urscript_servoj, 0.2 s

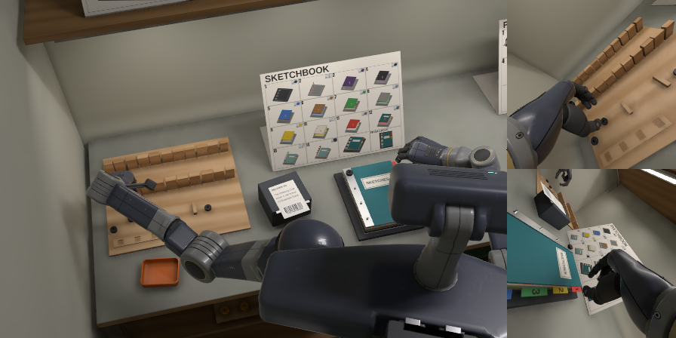R joints 2 49 -19 42 78 -61 -99, 659 27 97, 38 41 -83, 4 89 45, 9, tips 15 30 124, 15 64 126, 6 44 74, -10 40 66, -21 39 60. L joints 72 61 -5 35 34 -73 -55, 374 749 97, 0 -1 -100, -95 -31 0, 29, tips 15 -25 124, 24 -69 125, 6 -69 125, -10 -40 66, -21 -39 60. Torso joints 602. Base. Camera -494 141 1422, 61 18 -77, 23 -97 -4
servoj([0.0305, 0.8497, -0.3292, 0.7274, 1.3689, -1.0586, -1.7201]) # right
rq_move(231) # right
set_thumb([0.015, 0.030, 0.124]) # right
set_index([0.015, 0.064, 0.126]) # right
set_middle([0.006, 0.044, 0.074]) # right
set_ring([-0.010, 0.040, 0.066]) # right
set_little([-0.021, 0.039, 0.060]) # right
servoj([1.2639, 1.0570, -0.0819, 0.6114, 0.5953, -1.2748, -0.9566]) # left
rq_move(178) # left
set_thumb([0.015, -0.025, 0.124]) # left
set_index([0.024, -0.069, 0.125]) # left
set_middle([0.006, -0.069, 0.125]) # left
set_ring([-0.010, -0.040, 0.066]) # left
set_little([-0.021, -0.039, 0.060]) # left
set_torso([0.602])
set_base([0.000, 0.000, 0.0000])

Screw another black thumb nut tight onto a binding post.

servoj([0.0306, 0.8504, -0.3289, 0.7257, 1.3693, -1.0591, -1.7210]) # right
set_index([0.016, 0.064, 0.126]) # right
servoj([1.2683, 1.0744, -0.0741, 0.5124, 0.5874, -1.1861, -0.9766]) # left
set_thumb([0.016, -0.025, 0.124]) # left
set_index([0.024, -0.068, 0.126]) # left
set_middle([0.007, -0.068, 0.125]) # left
set_little([-0.022, -0.039, 0.059]) # left
set_base([0.000, 0.000, -0.0001])
